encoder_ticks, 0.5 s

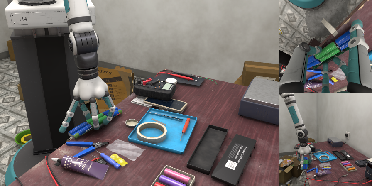R joints -18 46 114 6 14 -21, 515 158 776, 8 5 -100, 82 56 9, 47, tips 0 -29 145, 100 -33 140, 18 27 146, -19 27 146, -100 -33 140. Torso joints 712. Camera 1273 103 1254, -86 23 -45, 25 97 0
1840,2575,3343,2113,2213,1804,47,0,-29,145,100,-33,140,18,27,146,-19,27,146,-100,-33,140,712

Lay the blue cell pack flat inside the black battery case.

1813,2484,3331,2108,2304,1821,33,0,-3,129,100,-32,140,2,2,131,-3,3,131,-100,-32,141,712
